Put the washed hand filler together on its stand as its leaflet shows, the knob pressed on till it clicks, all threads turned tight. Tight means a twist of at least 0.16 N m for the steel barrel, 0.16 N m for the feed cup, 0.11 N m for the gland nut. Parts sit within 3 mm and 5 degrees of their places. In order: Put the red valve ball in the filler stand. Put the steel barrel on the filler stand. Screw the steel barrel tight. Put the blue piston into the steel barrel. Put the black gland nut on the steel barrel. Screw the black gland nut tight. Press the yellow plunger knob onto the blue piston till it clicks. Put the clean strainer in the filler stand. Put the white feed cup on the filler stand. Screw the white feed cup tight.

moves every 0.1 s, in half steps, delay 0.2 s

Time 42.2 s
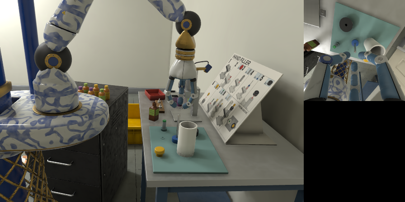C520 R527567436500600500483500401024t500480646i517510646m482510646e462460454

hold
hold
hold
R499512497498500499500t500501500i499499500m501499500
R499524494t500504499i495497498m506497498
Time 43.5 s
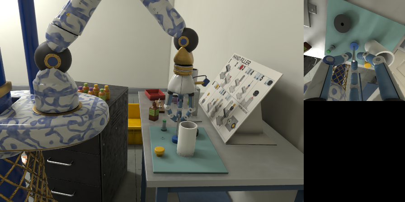C520 R527578435500600500483500401011t500486647i512507647m489506646e468464455

Rt500505500i495497500m504498500
Rt500505500i495497500m504497500
Rt500503498i496498497m503498498
Rt500507496i491495494m509495494
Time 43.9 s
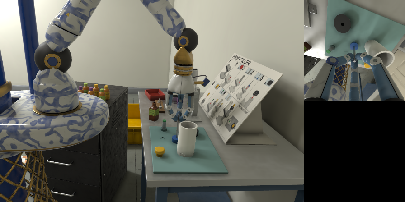C520 R527578436500600500483500401005t500490648i510506648m491505647e467464455

Rt500510493i487492490m513493490
Rt500511494i486492491m514492491
R500496500m513493492
R501478503501496498500
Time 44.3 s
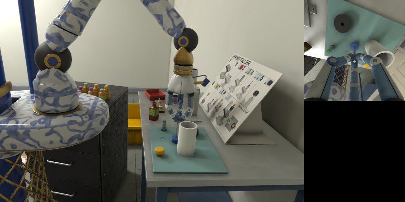C520 R527578435500600500483500401003t500491646i509505646m492504646e467464455

R503456507501494498500
R507432522500492500500i487492492
R515412539499488502500
R519402554499484502500
